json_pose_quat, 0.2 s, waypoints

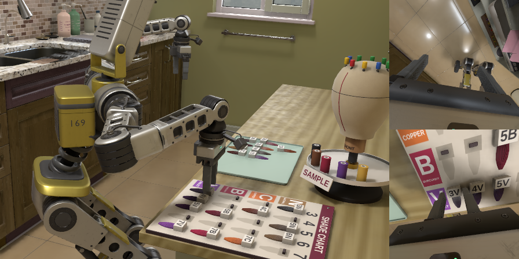R 234 -426 40, 0 0 -100, -65 -76 0, 38. L 405 343 180, 0 0 -100, 0 -100 0, 110. Base. Camera -238 -1503 568, 35 89 -31, 94 -35 5
{"right": {"position": [0.234, -0.426, 0.040], "rotation": [0.002, 0.939, -0.343, 0.002], "gripper": 0.038}, "left": {"position": [0.405, 0.343, 0.180], "rotation": [0.000, -1.000, 0.000, 0.000], "gripper": 0.110}, "base": [0.000, 0.000, 0.000]}

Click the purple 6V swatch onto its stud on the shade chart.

{"right": {"position": [0.239, -0.422, 0.053], "rotation": [0.002, 0.949, -0.315, 0.002]}}
